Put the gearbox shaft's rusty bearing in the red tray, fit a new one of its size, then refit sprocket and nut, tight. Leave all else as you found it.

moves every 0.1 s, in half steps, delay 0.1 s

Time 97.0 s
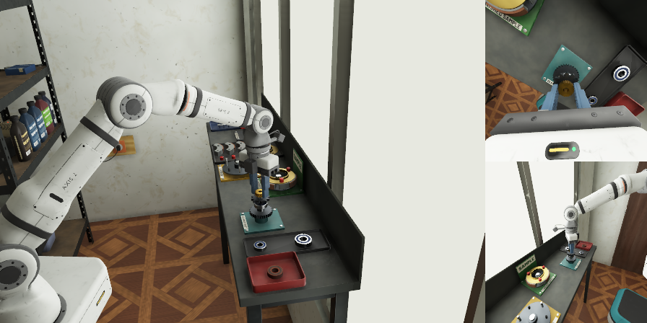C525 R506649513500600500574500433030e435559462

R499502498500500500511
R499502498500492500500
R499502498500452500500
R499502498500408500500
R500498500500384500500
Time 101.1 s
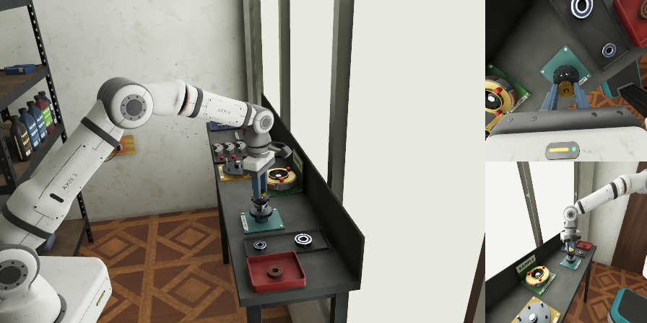C525 R506649513500600500434500425030e435559462

R499500498500622500500
R499500498500622500500
R500500500500622500500
R500500500500622500500
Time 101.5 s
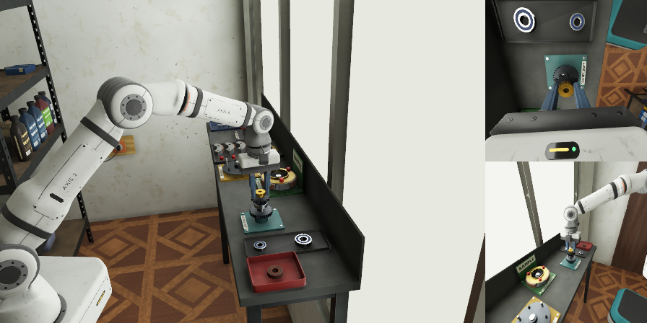C525 R506649513500600500401500488030e435559462

R502500499500620500500
R502500499500620500500
R502500499500622500500
R502500499500622500500
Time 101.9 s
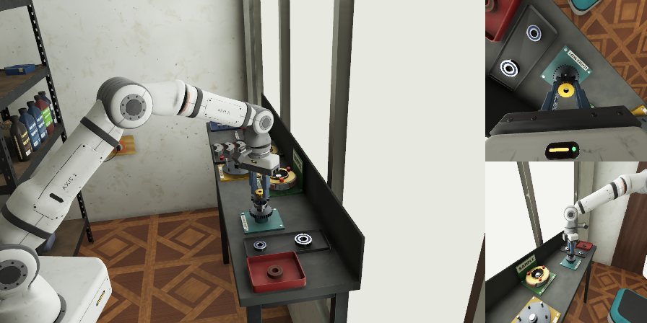C525 R506649513500600500432500573030e435559462

R502500499500622500500
R502500499500622500500
R502500499500622500500
R502500499500622500500
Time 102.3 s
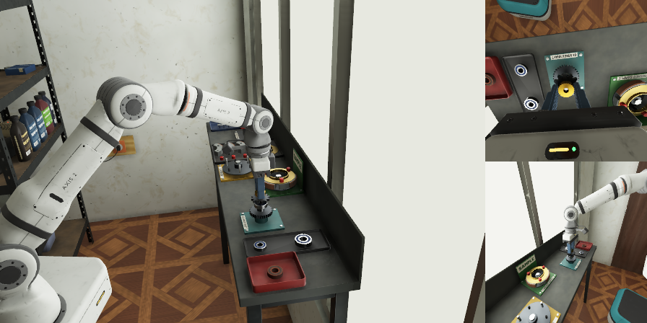C525 R506649513500600500509500600030e435559462

R501500497500622500500
R501500497500622500500
R501500497500622500500
R501500497500620500500
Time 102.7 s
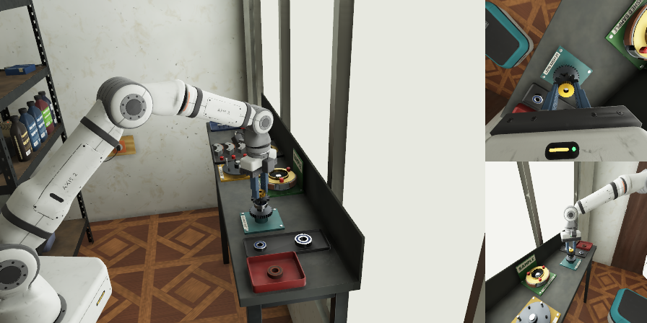C525 R506649513500600500573500568030e435559462

R501500497500620500500
R501500497500622500500
R501500497500622500500
R501500497500622500500
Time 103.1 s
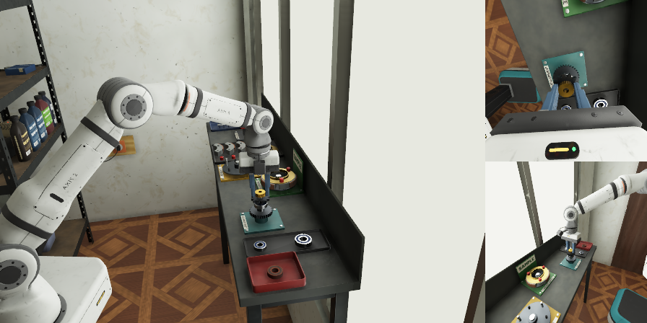C525 R506649514500600500600500491030e435559462

R501500497500614500500
R501500497500576500500
R501500497500532500500
hold
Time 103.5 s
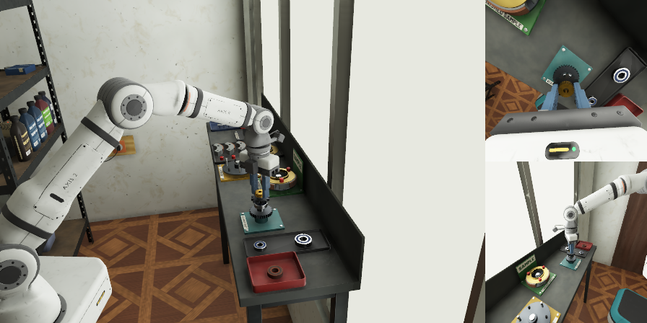C525 R506649513500600500574500433030e435559462

hold
R501500497500498500511
R501500497500490500500
R499500498500452500500
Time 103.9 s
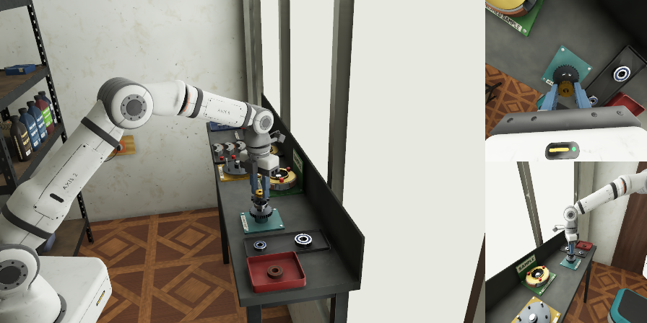C525 R506649513500600500575500434040e435559462

R500500500500410500500
R498500501500384500500
R500500500500378500500
R500498500500378500500
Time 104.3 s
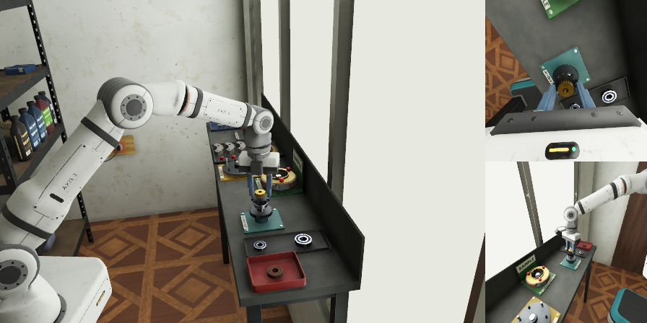C525 R506649513500600500600500498041e435559462

R500498500500378500500
R500498500501380502500
R500500500501380502500
R500500500500378500500
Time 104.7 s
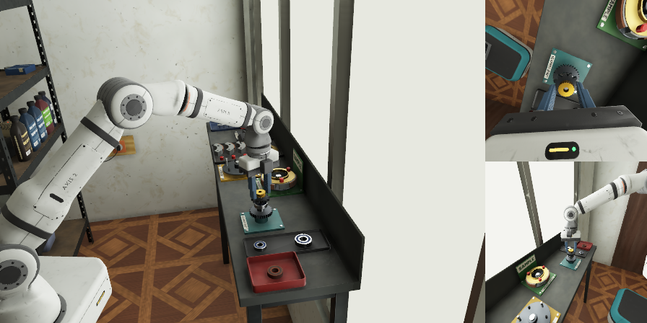C525 R506649513500600500568500573041e435559462

R500500500500378500500
R497500499500378500500
R500500500500378500500
R500500500500378500500
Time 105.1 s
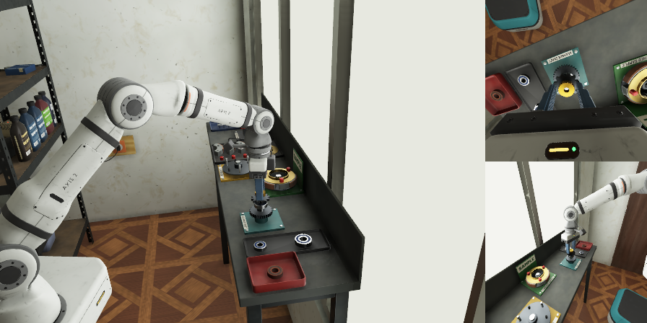C525 R506649513500600500491500600041e435559462

R500498500500380500500
R500500500500380500500
R500498500500378500500
R500500500500378500500
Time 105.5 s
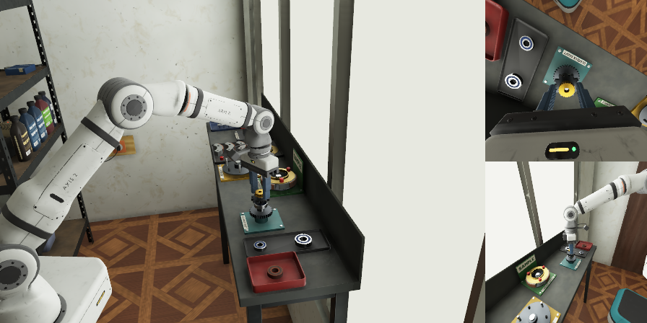C525 R506649513500600500420500560041e435559462

R500500500500378500500
R499500498500378500500
R499500498500378500500
R500498500500380500500
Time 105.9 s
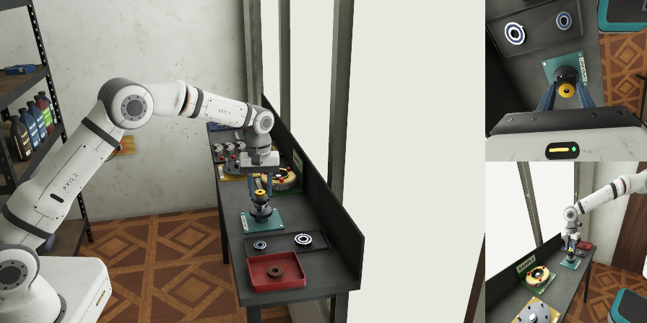C525 R506649513500600500402500481041e435559462

R500498500502380499500
R500500500502378499500
R500500500500378500500
R500500500500378500500
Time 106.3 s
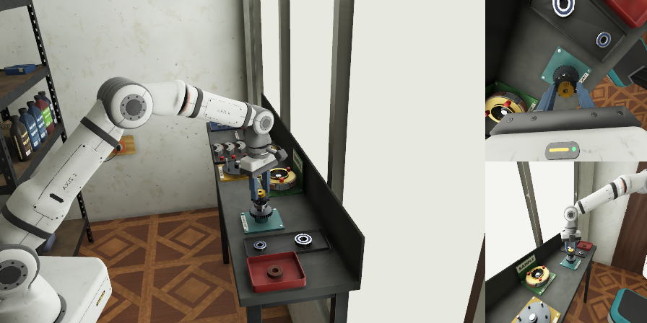C525 R506649513500600500448500414041e435559462

R498500501500378500500
R499498498500378500500
R500498500500386500460
R500500500500426500500
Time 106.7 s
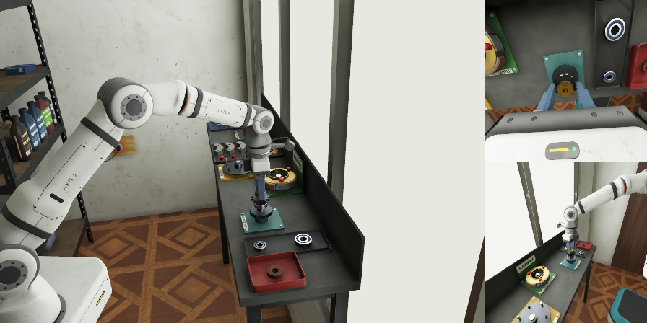C525 R506649513500600500519500402041e435559462

hold
hold
R500500500500510500500
R501500497500548500500
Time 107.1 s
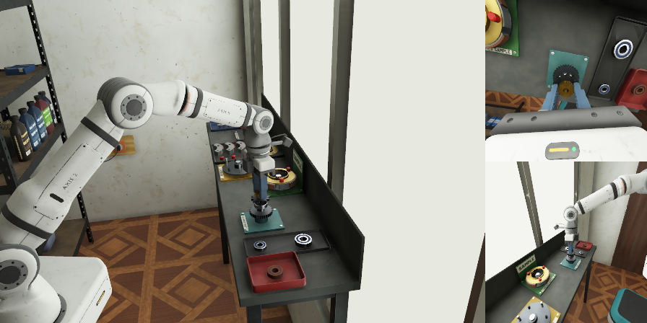C525 R506649513500600500539500408030e435559462

R501500497500590500500
R501500497500616500500
R501500497500624500500
R501500497500624500500
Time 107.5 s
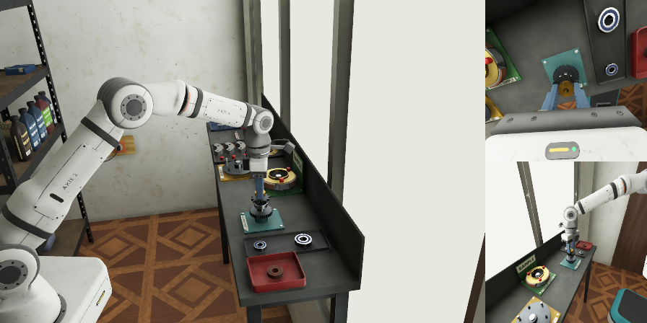C525 R506649513500600500471500404029e435559462

R501500497500624500500
R501500497500624500500
R501500497500624500500
R501500497500622500500
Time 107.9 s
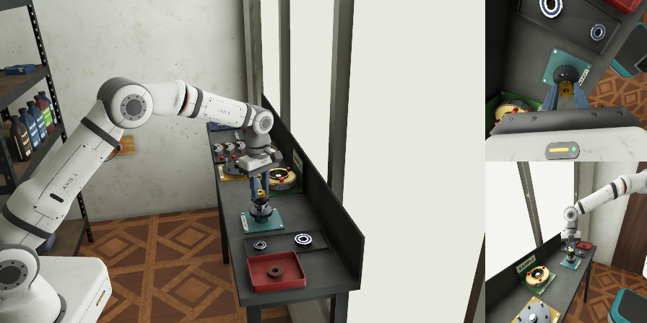C525 R506649513500600500414500448029e435559462

R501500497498622501500
R501500497498624501500
R501500497500624500500
R501500497500624500500
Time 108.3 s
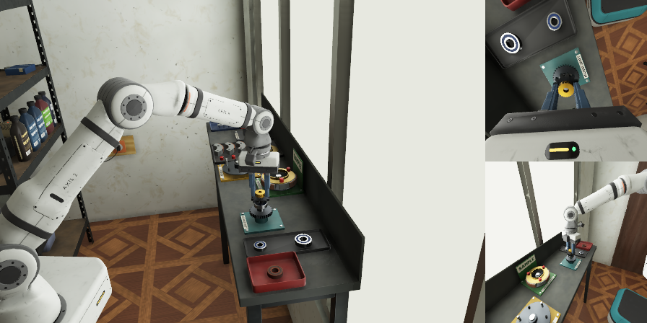C525 R506649513500600500408500539029e435559462

R501500497500624500500
R501500497500624500500
R501500497500624500500
R501500497500624500500
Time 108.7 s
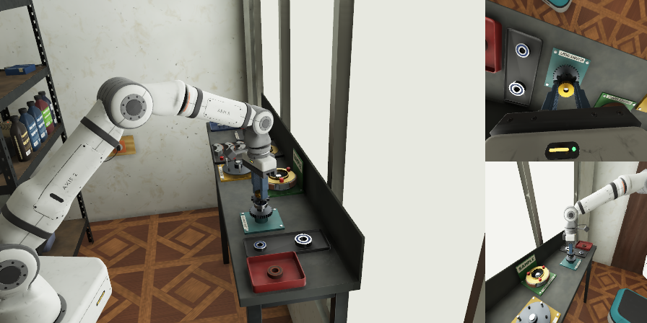C525 R506650513500600500467500594029e435559462

R501500497500624500500
R501500497500622500500
R501500497500622500500
R501500497500624500500
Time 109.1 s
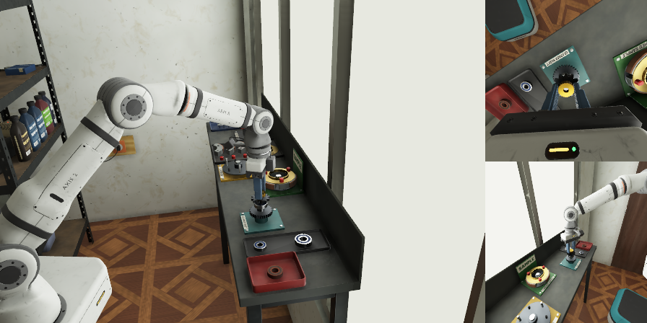C525 R506650513500600500547500588029e435559462

R501500497500624500500
R501500497500624500500
R501500497500624500500
R501500497500624500500
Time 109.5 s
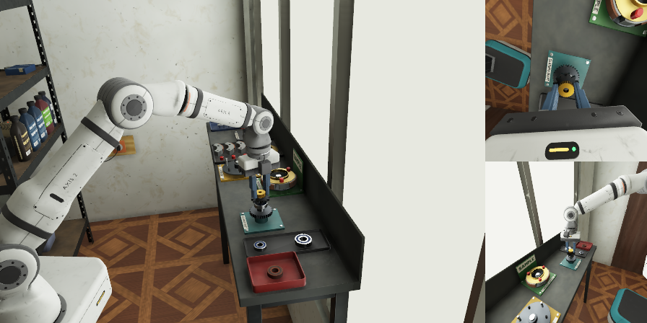C525 R506650513500600500597500523029e435559462

R501500497500624500500
R501500497500624500500
R501500497500616500500
R501500497500576500500
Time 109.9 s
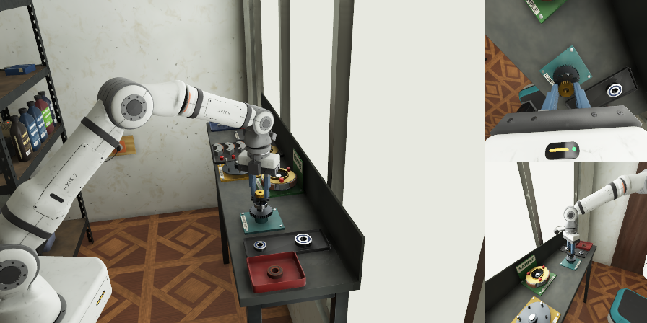C525 R506650513500600500588500453029e435559462

R501500497500534500500
hold
hold
R501500497500500500511
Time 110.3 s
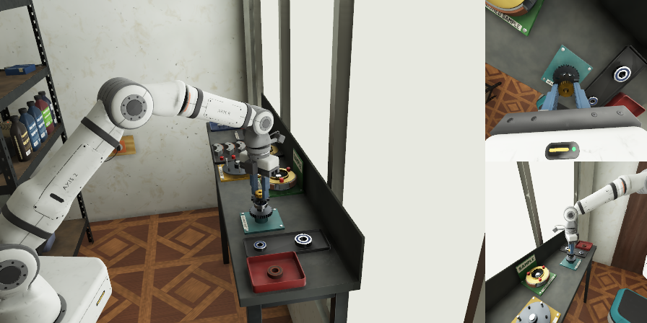C525 R506650513500600500575500433029e435559462

R501500497500492500500
R501500497500454500500
R500498500500412500500
R498498501500386500500
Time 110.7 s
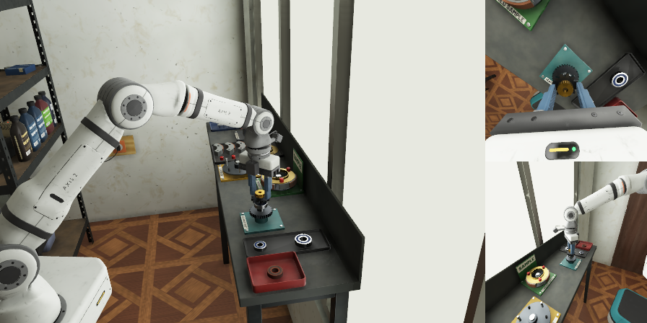C525 R506650513500600500591500458040e435559462

R498500501500378500500
R500500500500378500500
R500500500500378500500
R500500500500378500500
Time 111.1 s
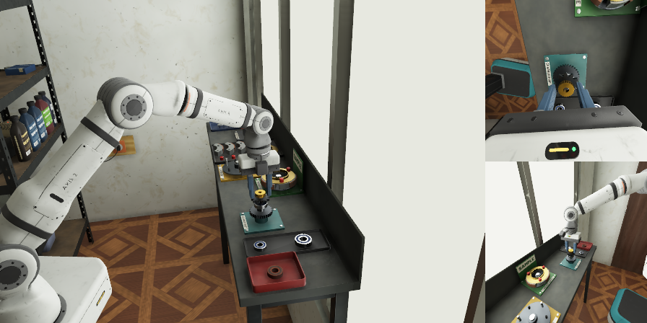C525 R506650513500600500592500539040e435559462

R500500500500378500500
R500500500500378500500
R500498500500380500500
R500498500500380500500
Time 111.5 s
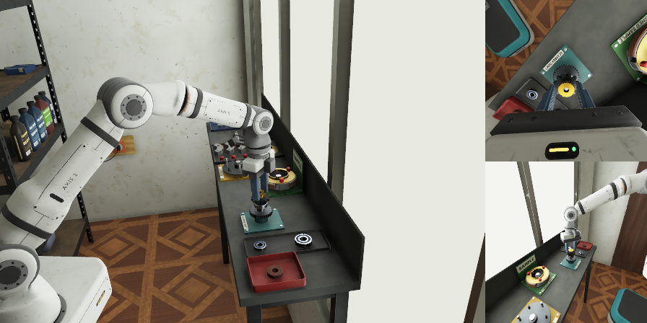C525 R506650513500600500533500595040e435559462

R500498500500378500500
R500500500500378500500
R500500500498378501500
R500500500498378501500
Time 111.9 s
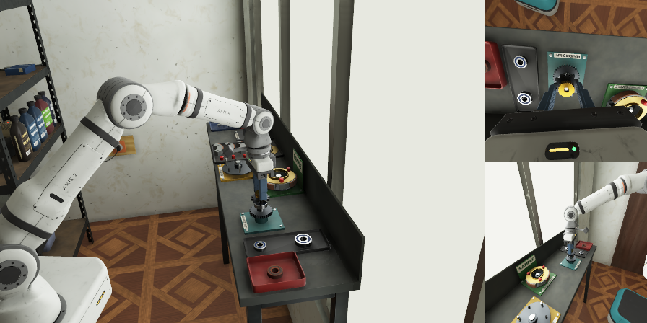C525 R506650513500600500452500588040e435559462

R500500500500378500500
R499500498500380500500
R499500498500380500500
R500500500500378500500
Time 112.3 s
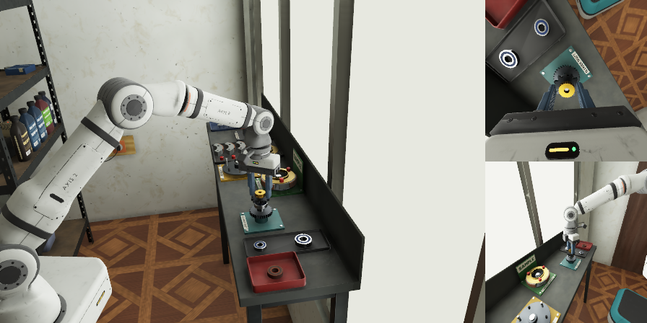C525 R506650513500600500406500533040e435559462

R500500500500378500500
R500498500500378500500
R498498501500378500500
R498500501500378500500
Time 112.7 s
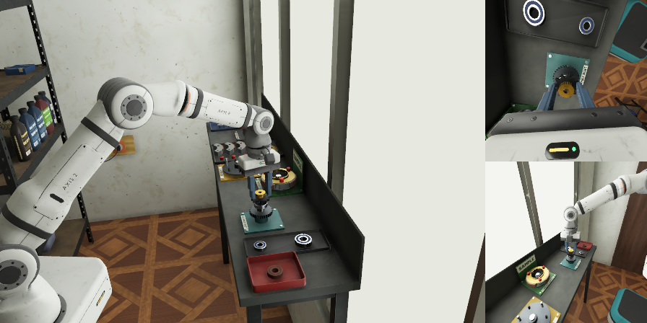C525 R506650513500600500418500443040e435559462

R500500500500380500500
R500500500500380500500
R500500500500378500500
R500500500500378500500
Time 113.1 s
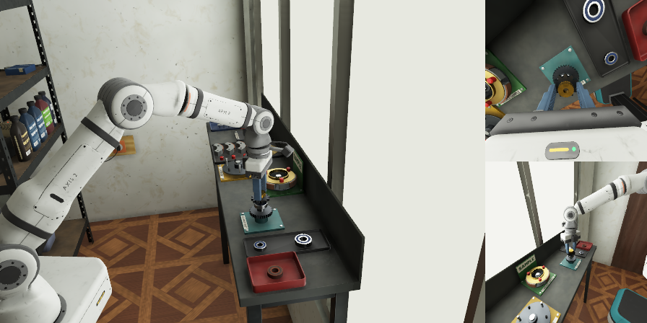C525 R506650513500600500487500401040e435559462

R500498500500386500460
R500498500500426500500
hold
R499500498
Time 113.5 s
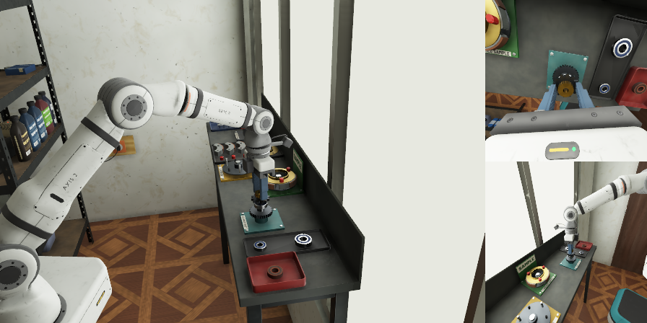C525 R506650513500600500540500408030e435559462

R501500497500508500500
R501500497500548500500
R501500497500590500500
R501500497500616500500
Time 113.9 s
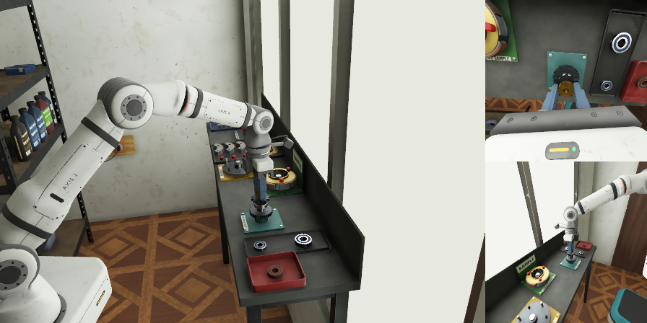C525 R506650513500600500512500401029e435559462

R501500497500622500500
R501500497500624500500
R501500497500624500500
R501500497500624500500
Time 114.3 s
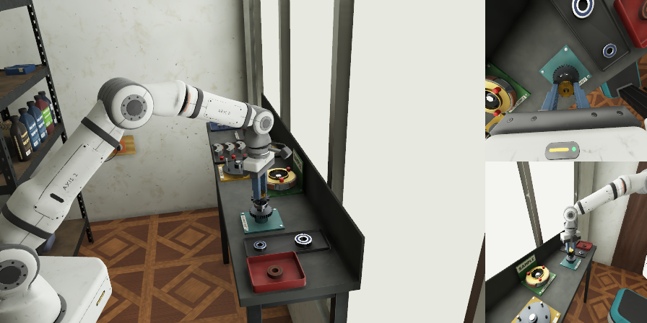C525 R506650513500600500435500424029e435559462

R501500497500624500500
R501500497500624500500
R501500497500624500500
R501500497500624500500
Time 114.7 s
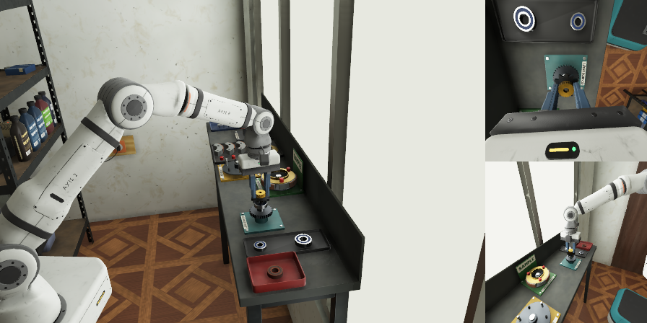C525 R506650513500600500400500497029e435559462

R501500497500624500500
R501502497500624500500
R501502497500624500500
R501502497500624500500
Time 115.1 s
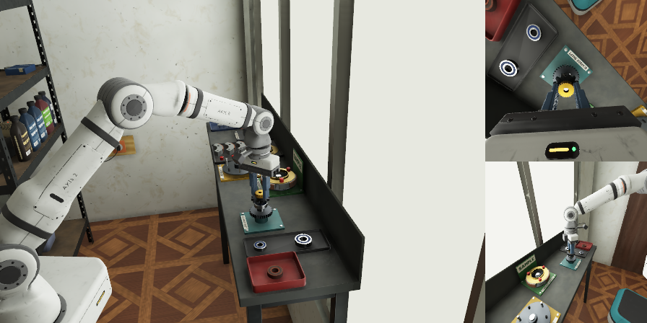C525 R506650513500600501431500573029e435559462

R501502497498624501500
R501502497498624501500
R501502497500624500500
R501502497500624500500
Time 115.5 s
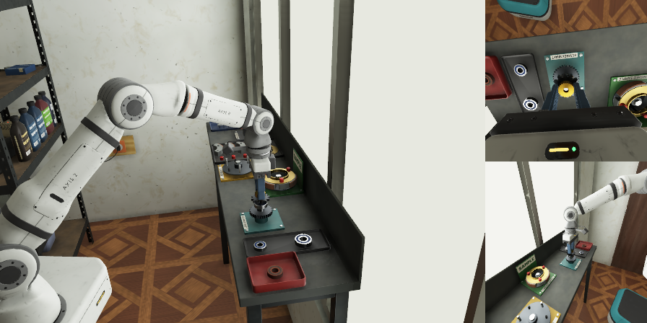C525 R506650513500600500498500600029e435559462

R501502497500624500500
R501502497500624500500
R501502497498624501500
R501502497498624501500
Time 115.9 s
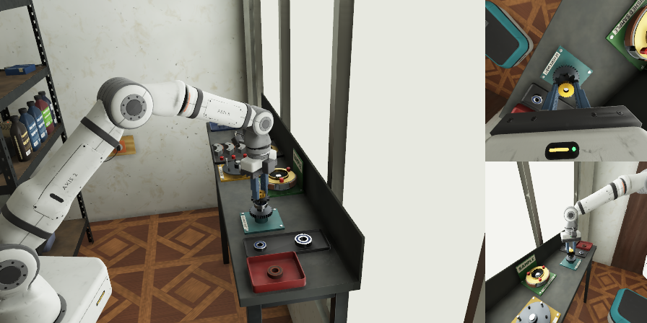C525 R506650513500600500579500561029e435559462

R501502497500622500500
R501502497500622500500
R501502497500624500500
R501502497500624500500
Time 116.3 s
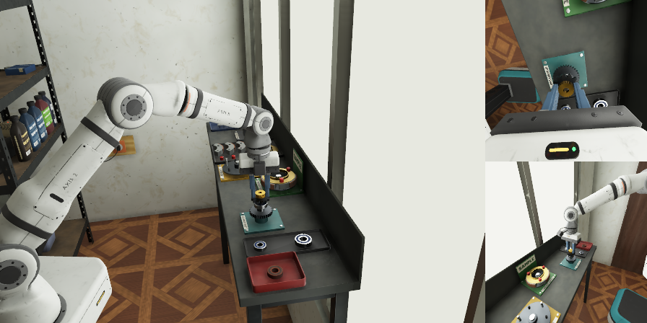C525 R506650513500600500598500482029e435559462

R501502497498616501500
R501502497500578500500
hold
R501500497500508500500
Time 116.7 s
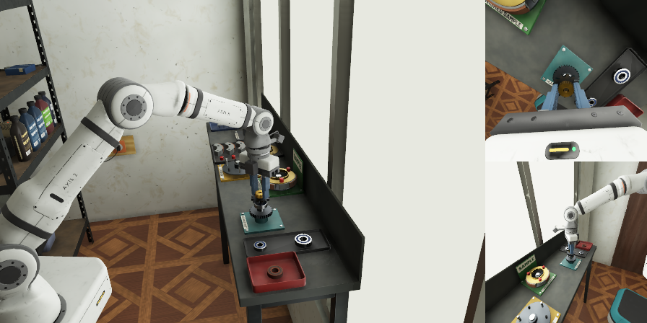C525 R506650513500600500575500434029e435559462

hold
hold
R501500497500500500512
R501500497500494500500
R501500497498460501500
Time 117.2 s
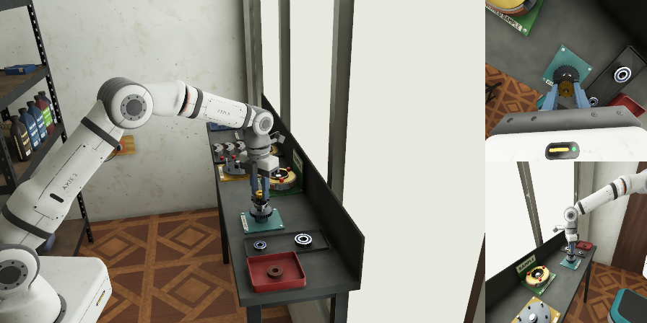C525 R506650513500600500575500434029e435559462

R501500497498422501500
R501500497500398500500
R501500497500392500500
R500500500500392500500
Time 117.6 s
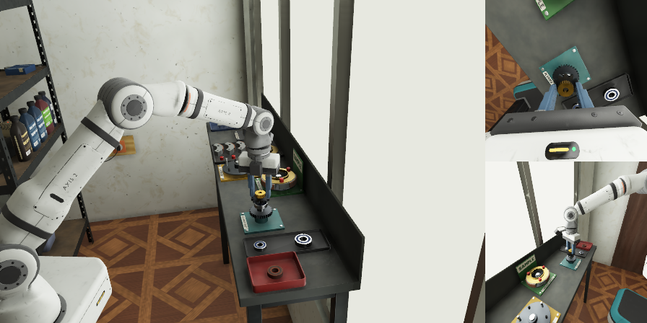C525 R506650513500600500599500490041e435559462

R498500501500394500500
R498500501500394500500
R500500500500394500500
R500500500500392500500
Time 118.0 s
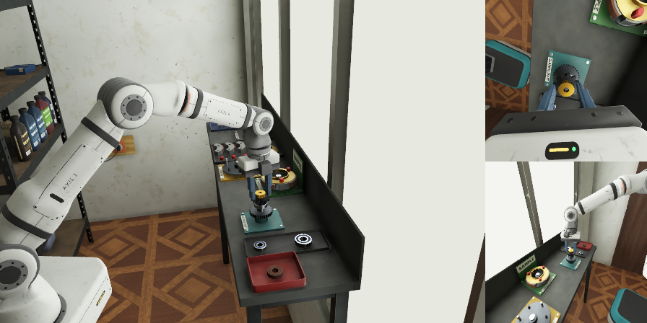C525 R506650513500600500581500559041e435559462

R500500500500392500500
R500498500500394500500
R500498500500394500500
R500500500500394500500
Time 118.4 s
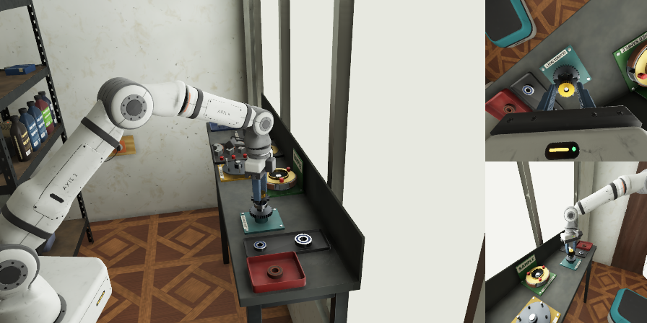C525 R506650513500600500520500598041e435559462

R499500498500400500460
R499500498500434500500
hold
hold
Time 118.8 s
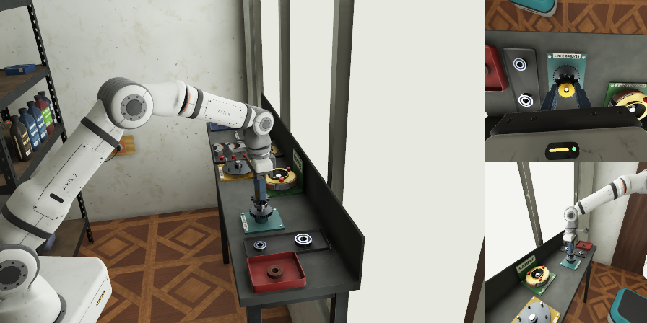C525 R506650513500600500473500596031e435559462

R501500497500508500500
R501500497498542501500
R501500497498580501500
R501500497500602500500
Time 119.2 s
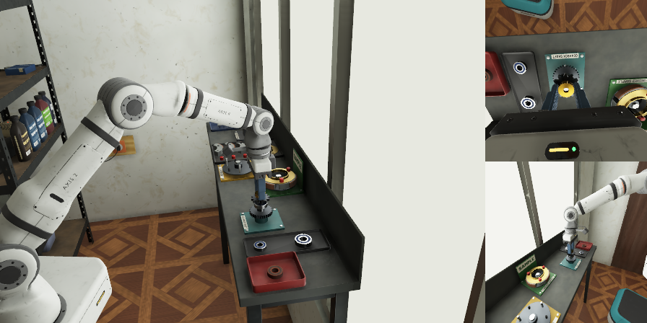C525 R506650513500600500489500599030e435559462

R501500497500608500500
R501500497498608501500
R501500497500608500500
R501500497500608500500
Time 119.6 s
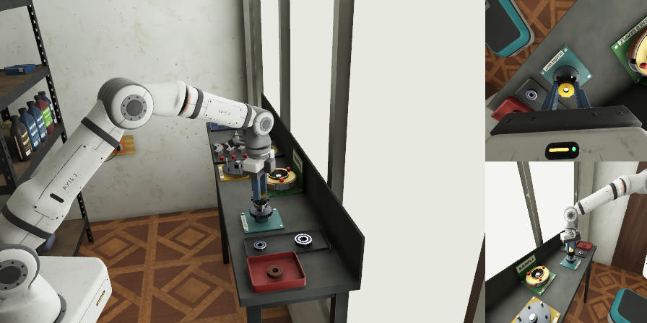C525 R506650513500600500558500582030e435559462

R501500497498608501500
R501500497498608501500
R501500497498608501500
R501500497498608501500
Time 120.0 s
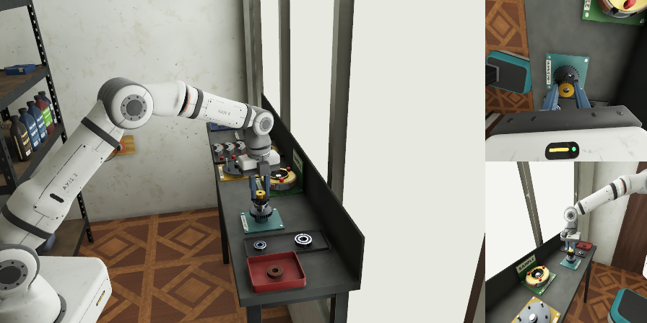C525 R506650513500600501599500514030e435559462

R501500497498602501500
R500500500500568500500
R501500502499530498500
hold
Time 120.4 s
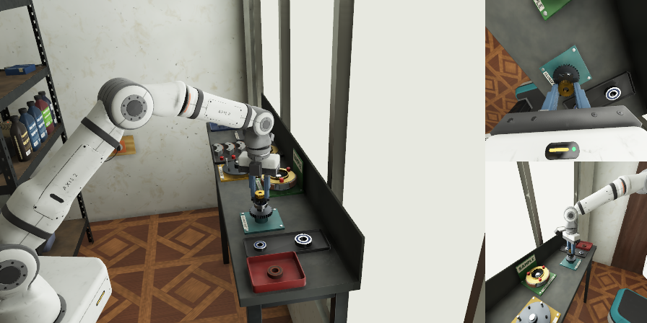C525 R506650513500600500595500467029e435559462

hold
R501500502502516499500
R501500502502526499500
R501500502500522500500
